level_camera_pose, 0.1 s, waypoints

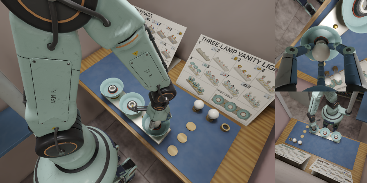R 56 614 262, -1 100 0, 48 0 88, 40, tips 0 -29 146, 25 14 146, -24 14 146. Base. Camera 743, -4 82 57, 100 4 0
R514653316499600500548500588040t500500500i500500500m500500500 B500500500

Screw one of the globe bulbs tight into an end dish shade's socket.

R514653316499600500591500542026t500518492i476488488m524486487
